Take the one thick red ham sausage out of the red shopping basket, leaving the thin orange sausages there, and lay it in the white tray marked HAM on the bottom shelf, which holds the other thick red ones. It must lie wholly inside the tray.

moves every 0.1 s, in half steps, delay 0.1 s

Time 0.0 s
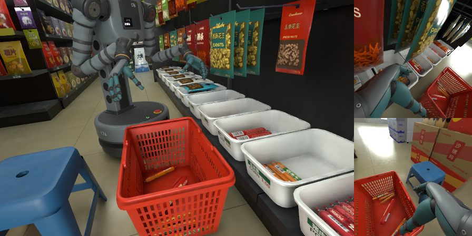C522 R451541427541588477439507421096t515488623i521606624m504606625r487607622l472604602e385520475 L519540494466557425406481528096t515512623i521394624m504394625r487393622l472396602e457520574

hold
R508504498496494498500t500506501i500494501m500494500r500494500l500496502 L494496501499500498500
R523510496491488496500t500511501i500489501m500488500r500488500l500491504 L485488502496502498500
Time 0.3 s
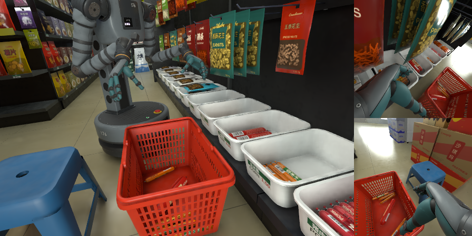C522 R451541427542588476440507420096t515488623i521605624m504606625r487607622l472604602e385520475 L519540494466557425406481528096t515512623i521394624m504394625r487393622l472396602e457520574

R540520493484478493500t500511501i500488501m500488500r500488500 L474476504494506494500
R558526491478466487500t500512500i500488500m500488500r500488500 L466466509491508489500
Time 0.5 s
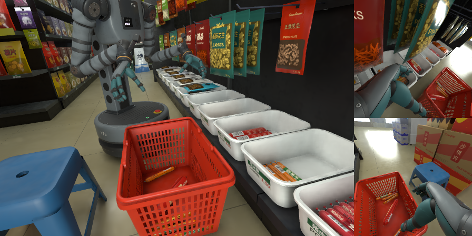C522 R455543426545586475445505417086t515496624i521597626m504598625r487598622l472598605e385520474 L517538495466556425406483530096t515512623i521394624m504394625r487393622l472396602e456520575

R565530492476458484500t500511500i500489500m500488500r500489500l501495503 L463454515486510485500
R565530492476456484500t500512500i500495500m500497500r500494500l501494503 L463444520484512484500
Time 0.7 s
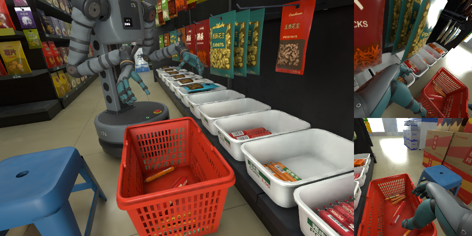C522 R462546425553581475458499409073t515503624i521590626m504591625r488591622l472596606e382519470 L513534496466555424406489533096t515512623i521394624m504394625r487393622l472396602e453518577

R561528489478454483500t500502500m500499500r500499500l500492503 L469438523481514484500
R557524487479452485500t500502500i500499500m500499500r500498500 L476434526480516482500
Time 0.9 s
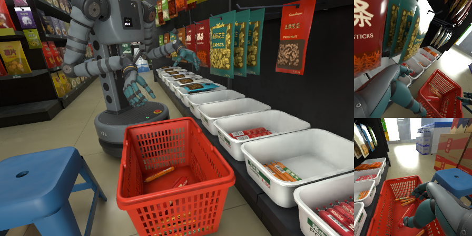C522 R469549424561576478473493404062t515509624i521586626m504588625r488587622l473592608e380518465 L509527498466552422408497538096t515512623i521394624m504394625r487393622l472396602e450515581

R554518484482452485500t501516499i500490500m500493500l500497500 L479434527479516480500e486476527
R548512483485450486500t500501500i500498500m500498500 L483436526480516482500e488484514
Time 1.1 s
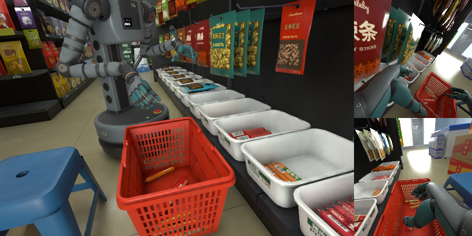C522 R476552423569571484491487401062t515509624i521586626m504587625r488586622l472587610e379517459 L506520501465549420410507544096t515512623i521394624m504394625r487393622l472396602e448512586

R543510482487448489500t500507500i500496500m500497500 L488442523484514484500
R539506479490448492500t499491500i500504500m500501500 L492452521485512486500
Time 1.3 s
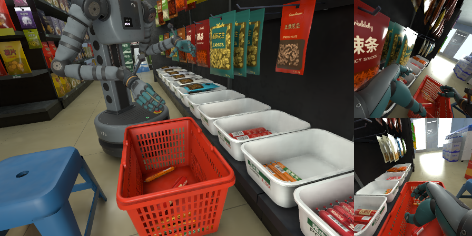C522 R481553421574567494509482402052t515516624i521581626m504584625r488585622l473587609e378514452 L505512504464546419414517548096t515512623i521394624m504394625r487393622l472396602e446510587

R537502476493448497500 L493464516489508490500
R534500468494446501500t500494500 L496476509491506493500
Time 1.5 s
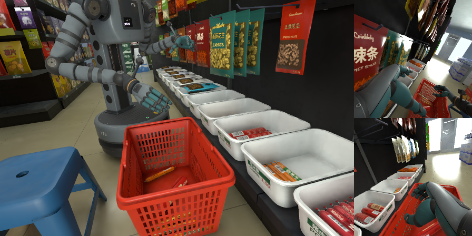C522 R486554420576565507527478406055t515513624i521582626m504584625r488585622l473587609e378512444 L504508506463544418417524550096t515512623i521394624m504394625r487393622l472396602e446509588

R534498459496446505500 L497488507
R532494453496448509500 L499496503
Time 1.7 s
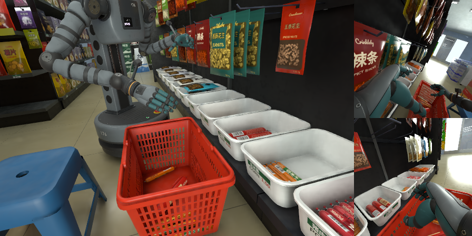C522 R490554417572566521546477415059t515510624i521584626m504584625r488585622l473587609e381507434 L503505507462543418418527551096t515512623i521394624m504394625r487393622l472396602e446509588

R521492450497456514500
R508494451495468519500
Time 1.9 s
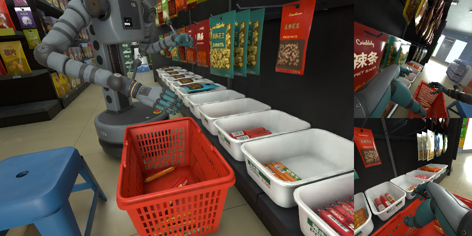C522 R493554412564569533563478425060t515509624i521584626m504584625r488585622l473587609e386501424 L503505507462542418418526551096t515512623i521394624m504394625r487393622l472396602e446509588

R498496454494476522500
R497498455497482523500
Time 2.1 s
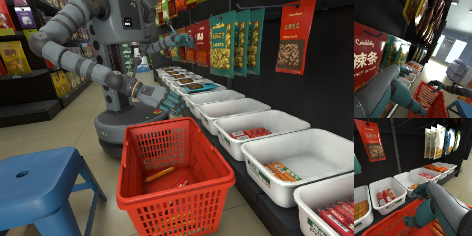C522 R493554407554574539572482433060t515509624i521584626m504584625r488585622l473587609e391493415 L503505507462542418418526551096t515512623i521394624m504394625r487393622l472396602e446509588

R496498454497486523500e540442462
R492498451497488525500e539452472
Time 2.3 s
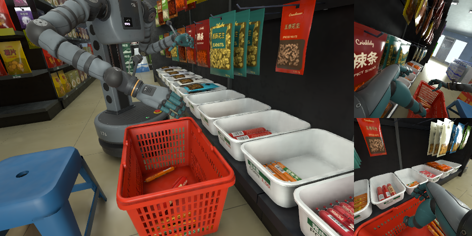C522 R493554402546579541578488438060t515509624i521584626m504584625r488585622l473587609e396486409 L503505507462542418418526551096t515512623i521394624m504394625r487393622l472396602e446509588

R486498450495488531500
R482496450497488537500
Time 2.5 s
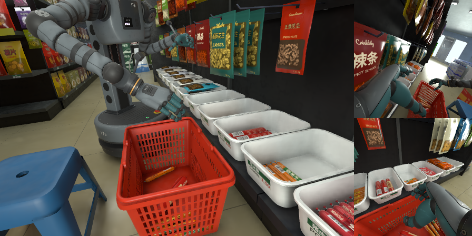C522 R491554397535584542581495442060t515509624i521584626m504584625r488585622l473587609e400480406 L503505507462542418418526551096t515512623i521394624m504394625r487393622l472396602e446509588

R479498457498488543500
R477496465495490547500e551468488
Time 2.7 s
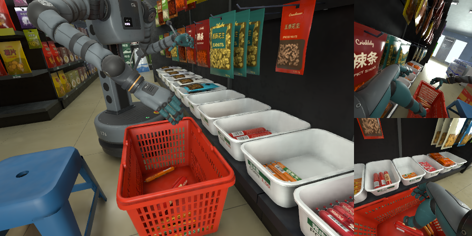C522 R488554391520588543584507446060t515509624i521584626m504584625r488585622l473587609e405475403 L503505507462542418418526551096t515512623i521394624m504394625r487393622l472396602e446509588

R478494471494494545500
R481492476494498534500
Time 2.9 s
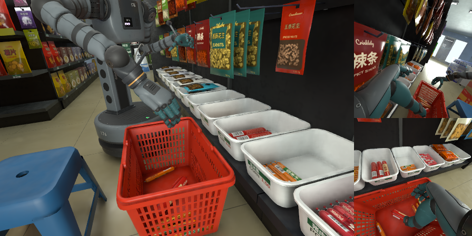C522 R485554387503591541583521449060t515509624i521584626m504584625r488585622l473587609e410471402 L503505507462542418418526551096t515512623i521394624m504394625r487393622l472396602e446509588

R488492484494500522500
R496494493
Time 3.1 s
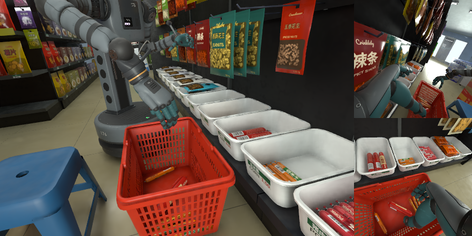C522 R483553385492591540580529448060t515509624i521584626m504584625r488585622l473587609e414469402 L503505507462542418418526551096t515512623i521394624m504394625r487393622l472396602e446509588

hold
hold
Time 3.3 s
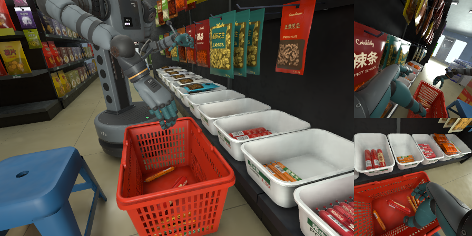C522 R482552384490592539580531448060t515509624i521584626m504584625r488585622l473587609e415468402 L503505507462542418418526551096t515512623i521394624m504394625r487393622l472396602e446509588

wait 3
R499498503
hold
hold
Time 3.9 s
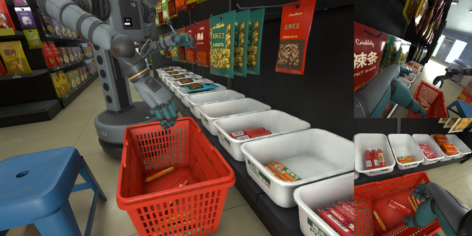C522 R482552384490592539580531448060t515509624i521584626m504584625r488585622l473587609e415468402 L503505507462542418418526551096t515512623i521394624m504394625r487393622l472396602e446509588

hold
R498502501 L498504501
R498510501e500512500 L498510501e501512502
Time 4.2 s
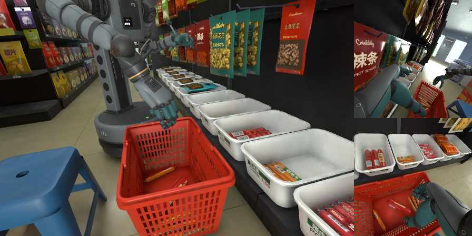C522 R482552384490592539580531448060t515509624i521584626m504584625r488585622l473587609e415468402 L503505507462542418418526551096t515512623i521394624m504394625r487393622l472396602e446509588

R501518502e500522500 L499520503e503524501
R501526502e500530500 L501528502e503532501
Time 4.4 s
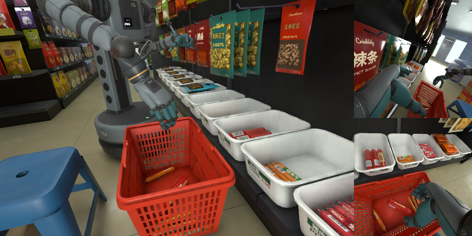C522 R482554384490592539580531448060t515509624i521584626m504584625r488585622l473587609e415469402 L503506507462542418418526551096t515512623i521394624m504394625r487393622l472396602e445510588

R500532500e502536499 L500534500e503536501
R498542501e503542501 L498542501e500540500
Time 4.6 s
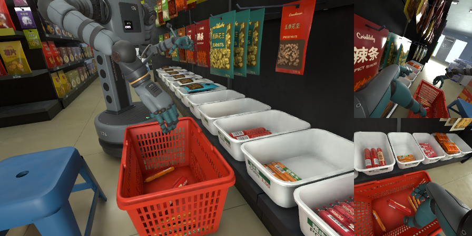C522 R483557384490592539580531448060t515509624i521584626m504584625r488585622l473587609e415472402 L503509507462542418418526551096t515512623i521394624m504394625r487393622l472396602e446513588

R499550503e505546501 L499550503e498542497
R499546503e504544500 L501548502e498542497
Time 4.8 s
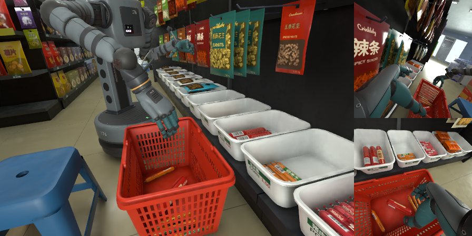C522 R482561384490592539580531448060t515509624i521584626m504584625r488585622l473587609e415477402 L503514507462542418418526551096t515512623i521394624m504394625r487393622l472396602e445518588

R500540500e503542501 L500540500e502540499
R500536500e500540500 L498538501e501538502
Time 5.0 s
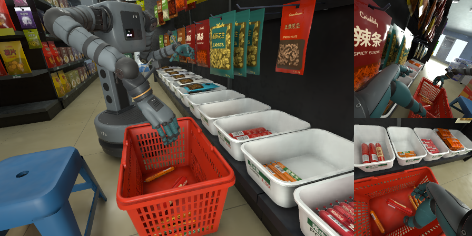C522 R482567385490592539580531448060t515509624i521584626m504584625r488585622l473587609e416482402 L504520507462542418418526551096t515512623i521394624m504394625r487393622l472396602e445522588

R500538500e500540500 L498538501e501540502
R500538500e502542499 L499540503e500542500
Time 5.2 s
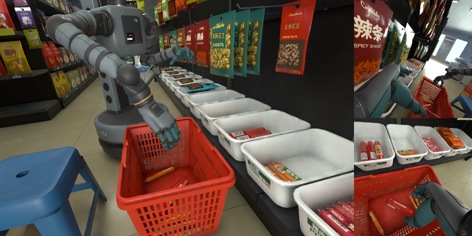C522 R482571385490592539580531448060t515509624i521584626m504584625r488585622l473587609e416486402 L503524507462542418418526551096t515512623i521394624m504394625r487393622l472396602e445526588

R500540500e502542499 L501542502e502542499
R498538501e500540500 L500540500e503540501
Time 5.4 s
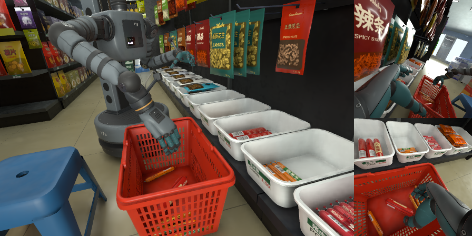C522 R482576384490592539580531448060t515509624i521584626m504584625r488585622l473587609e416491402 L503529507462542418418526551096t515512623i521394624m504394625r487393622l472396602e445531588

R498540501e500540500 L498540501e500540500
R500538500e500540500 L498538501e500540500
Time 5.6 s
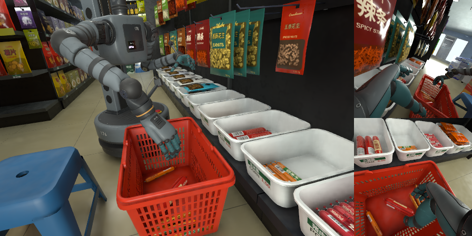C522 R482580384490592539580531448060t515509624i521584626m504584625r488585622l473587609e416495402 L504533507462542418418526551096t515512623i521394624m504394625r487393622l472396602e445536588

R501536502e500540500 L501538502e503540501
R501538502e502540499 L501540502e503540501
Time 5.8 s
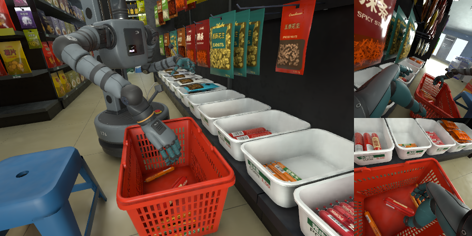C522 R482585384490592539580531448060t515509624i521584626m504584625r488585622l473587609e416500402 L503538507462542418418526551096t515512623i521394624m504394625r487393622l472396602e445540588

R498540501e502540499 L500540500e500540500
R500536500e500538500 L498536501e500538500
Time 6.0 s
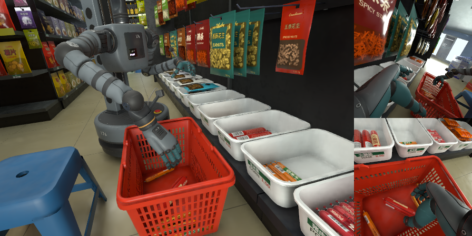C522 R482589385490592539580531448060t515509624i521584626m504584625r488585622l473587609e416504402 L504542507462542418418526551096t515512623i521394624m504394625r487393622l472396602e445544588

R500534500e500538500 L498536501e501538502
R498538501e500540500 L498540501e501540502
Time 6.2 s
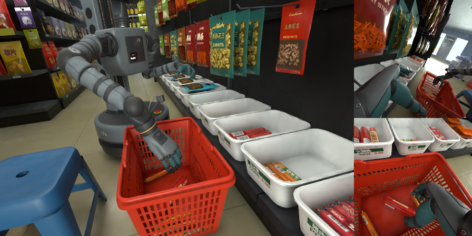C522 R482594385490592539580531448060t515509624i521584626m504584625r488585622l473587609e416508402 L503546507462542418418526551096t515512623i521394624m504394625r487393622l472396602e445549588

R498540501e500542500 L500540500e503542501
R500542500e503544501 L501542502e502542499
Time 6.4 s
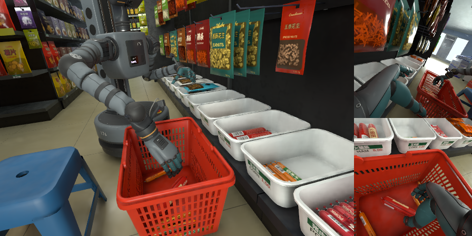C522 R482598385490592539580531448060t515509624i521584626m504584625r488585622l473587609e416513402 L503551507462542418418526551096t515512623i521394624m504394625r487393622l472396602e445553588

R500540500e503542501 L501542502e500540500
R501536502e500538500 L498538501e500540500
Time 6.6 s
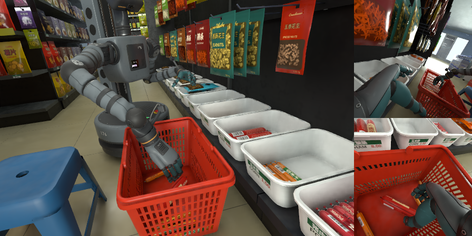C522 R482603384490592539580531448060t515509624i521584626m504584625r488585622l473587609e416517402 L503555507462542418418526551096t515512623i521394624m504394625r487393622l472396602e445558588

R500536500e500540500 L498536501e501540502
R500538500e500542500 L500540500e501540502
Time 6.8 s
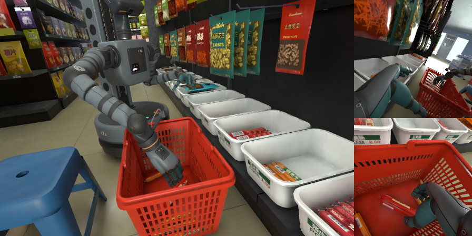C522 R482607385490592539580531448060t515509624i521584626m504584625r488585622l473587609e416522402 L503560507462542418418526551096t515512623i521394624m504394625r487393622l472396602e445562588

R500540500e502540499 L500542500e500540500
R498540501e502540499 L501540502e500540500
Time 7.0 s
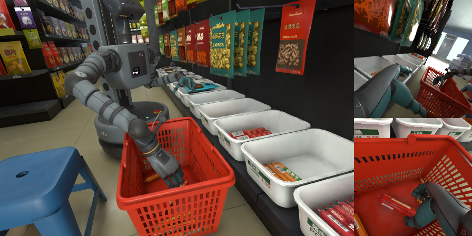C522 R482611384490592539580531448060t515509624i521584626m504584625r488585622l473587609e416526402 L503564507462542418418526551096t515512623i521394624m504394625r487393622l472396602e445567588

R500534500e500538500 L501534502e503540501
R500526500e497534499 L500528500e505538504
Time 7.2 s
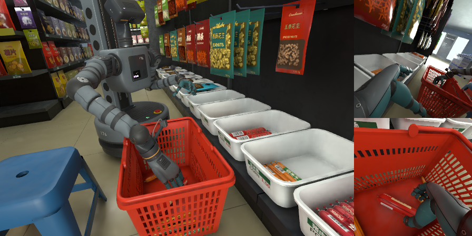C522 R482616384490592539580531448060t515509624i521584626m504584625r488585622l473587609e416531402 L503569507462542418418526551096t515512623i521394624m504394625r487393622l472396602e445571588

R500516500e497524499 L498520501e505530504
R499508503
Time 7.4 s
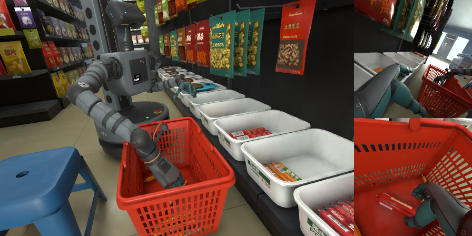C522 R482619384490592539580531448060t515509624i521584626m504584625r488585622l473587609e416534402 L503572507462542418418526551096t515512623i521394624m504394625r487393622l472396602e446575588

L500502500
R500500500
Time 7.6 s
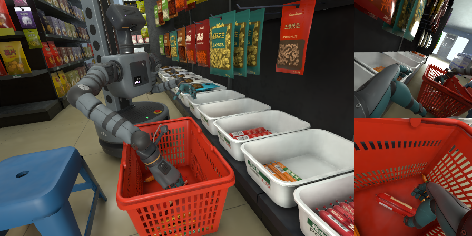C522 R482620385490592539580531448060t515509624i521584626m504584625r488585622l473587609e415536401 L503573507462542418418526551096t515512623i521394624m504394625r487393622l472396602e446577588

hold
hold
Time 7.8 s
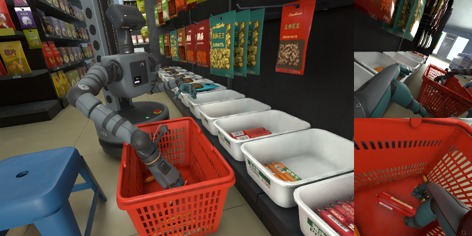C522 R482620385490592539580531448060t515509624i521584626m504584625r488585622l473587609e415535402 L503573507462542418418526551096t515512623i521394624m504394625r487393622l472396602e446577588

R496522505498498508500
R493546511496498516500
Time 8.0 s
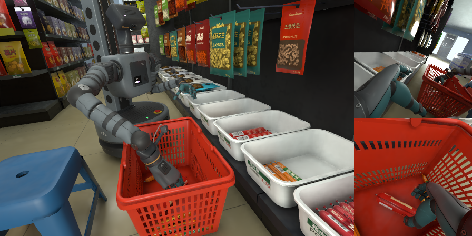C522 R482621385489592539580531448060t515509624i521584626m504584625r488585622l473587609e415536402 L503573507462542418418526551096t515512623i521394624m504394625r487393622l472396602e446577588

R490560515499498517500
R492560514498498513500t500503500i500498500m500497500r500497500l500496500
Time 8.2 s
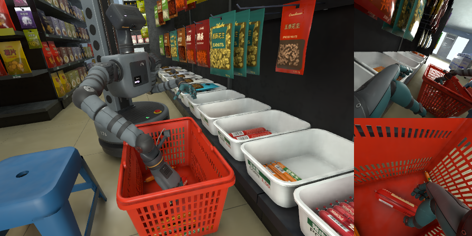C522 R481627386482591537578536448060t515509624i521584626m504584625r488585622l473587609e419537402 L503573507462542418418526551096t515512623i521394624m504394625r487393622l472396602e446577588

R494550513t500505500i500499500m500499500r500496500
R495536508t501516498i500493499m500496499r500495500l500495500
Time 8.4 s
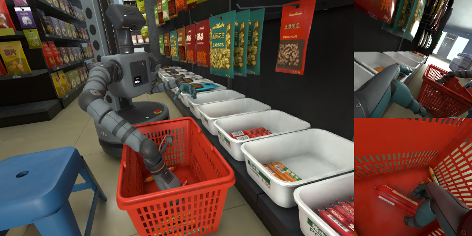C522 R480634388478590537576539449058t515510624i521583626m504583625r488583622l473585609e422541403 L503573507462542418418526551096t515512623i521394624m504394625r487393622l472396602e446577588

R496526505t500503500i500497500m500496500l500496500
R499518505t500503500i500495500m500495500r500495500l500494500
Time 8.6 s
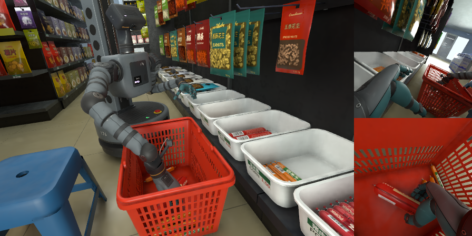C522 R479637388478590537577539449047t516519624i521580625m504582625r488581622l473582609e423543404 L503573507462542418418526551096t515512623i521394624m504394625r487393622l472396602e446577588

Rt499501500i500495500m500496500r500495500l500494500
Rt500503500m500495500r500495500l500494500
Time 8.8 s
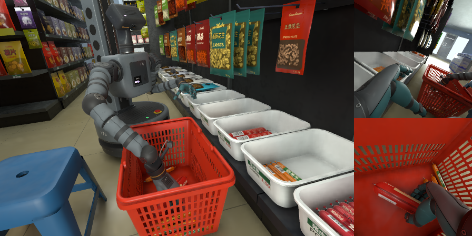C522 R479639389478590537577539449046t515518624i521579626m504579625r488578622l473578609e423544404 L503573507462542418418526551096t515512623i521394624m504394625r487393622l472396602e446577588

Rt500503500i500501500m500495500r500495500l500494500
Rt500499500i500502500m500495500r500495500l500494500
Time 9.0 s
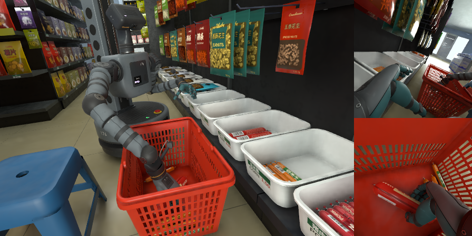C522 R479639389479590537577539449041t515519624i521576625m504576625r488575622l473575609e424545404 L503573507462542418418526551096t515512623i521394624m504394625r487393622l472396602e446577588

Rt500503500i500498500m500499500r500499500l500499500
Rt501519496i500488498m500496499r500497499
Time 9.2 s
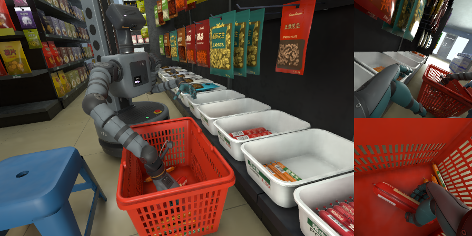C522 R479639389478590537577539449042t515518624i521578625m504574625r487573622l472571609e424545404 L503573507462542418418526551096t515512623i521394624m504394625r487393622l472396602e446577588

Rt503535489i499480496m500493498r500496499
Rt504541484i499479494m500489496r500494499
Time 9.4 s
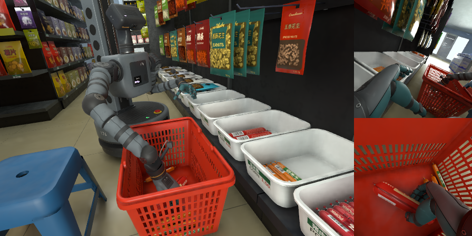C522 R479639389478590537577539449038t515521624i521574625m504574625r487574622l473572609e424545404 L503573507462542418418526551096t515512623i521394624m504394625r487393622l472396602e446577588

Rt504539485
Rt504539484i500476494m501487496r501493498l500498500
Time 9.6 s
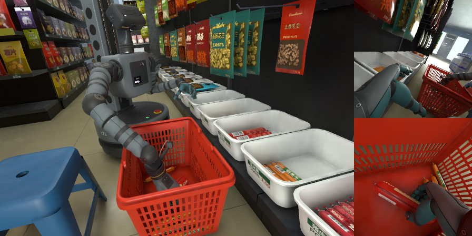C522 R479639389478590537577539449037t515523624i520575625m504574625r487574622l473573609e424545404 L503573507462542418418526551096t515512623i521394624m504394625r487393622l472396602e446577588

hold
R500500500
R499500498t503539484
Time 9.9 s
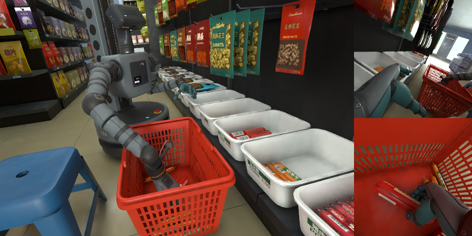C522 R479639389478590537577539449037t516523624i521574625m504574625r488573622l472571609e423545404 L503573507462542418418526551096t515512623i521394624m504394625r487393622l472396602e446577588

hold
hold
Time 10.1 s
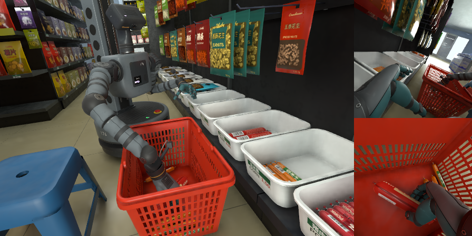C522 R479639389479590537577539449037t516522624i521574625m504574625r488573622l472571609e423545404 L503573507462542418418526551096t515512623i521394624m504394625r487393622l472396602e446577588

R500486500
R500470500
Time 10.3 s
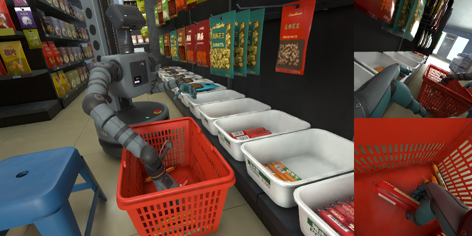C522 R479639389479590537577539449037t516522624i521574625m504574625r488573622l472571609e423545404 L503573507462542418418526551096t515512623i521394624m504394625r487393622l472396602e446577588

R500446496498498497500
R500428493498494492500r500495499l500498500e471454487
